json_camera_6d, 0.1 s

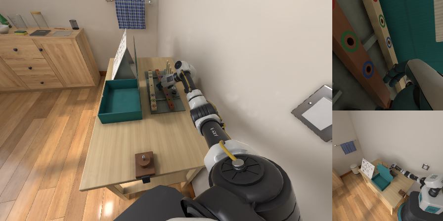R -11 -159 855, -20 16 97, -96 14 -22, 46, tips 15 16 124, 24 77 125, 6 78 125, -10 40 66, -21 39 60. Base. Head -40 42. Camera 556, 7 -68 -73
{"arm": {"position": [-0.011, -0.159, 0.855], "rotation": [0.175, 0.977, -0.126, -0.964, 0.144, -0.222], "gripper": 0.046, "thumb": [0.015, 0.016, 0.124], "index": [0.024, 0.077, 0.125], "middle": [0.006, 0.078, 0.125], "ring": [-0.010, 0.040, 0.066], "little": [-0.021, 0.039, 0.060]}, "base": [0.000, 0.000, 0.000], "head": [-0.696, 0.734]}

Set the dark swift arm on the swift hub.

{"arm": {"position": [-0.012, -0.155, 0.859], "rotation": [0.175, 0.977, -0.124, -0.965, 0.145, -0.219], "gripper": 0.046, "thumb": [0.015, 0.016, 0.124], "index": [0.024, 0.078, 0.125], "middle": [0.006, 0.078, 0.125], "ring": [-0.010, 0.040, 0.066], "little": [-0.021, 0.039, 0.060]}, "base": [0.000, 0.000, 0.000], "head": [-0.695, 0.733]}
